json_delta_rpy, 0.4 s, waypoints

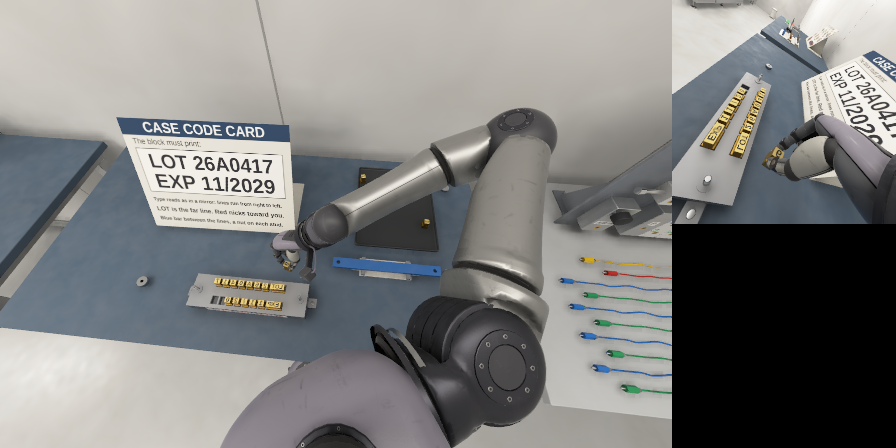R 352 -12 97, -18 18 -97, 77 64 -2, 3, tips 12 28 105, 13 49 106, 6 37 55, -9 35 49. Base. Head -25 59. Camera 111 -30 640, 46 -21 -86, -42 -91 0

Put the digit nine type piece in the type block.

{"arm": {"position": {"x": 9.4, "y": 102.2, "z": 0.5}, "rotation": {"roll": 0.5, "pitch": -0.7, "yaw": -33.8}, "grip": 0.00, "thumb": {"thumb_x": 0.3, "thumb_y": 8.6, "thumb_z": -2.0}, "index": {"index_x": 1.4, "index_y": -8.7, "index_z": -2.7}, "middle": {"middle_x": 0.0, "middle_y": 0.0, "middle_z": -0.2}, "ring": {"ring_x": 0.0, "ring_y": 0.0, "ring_z": -0.1}}, "base": {"forward": 0.1, "left": 0.0, "turn_left": 0.0}}
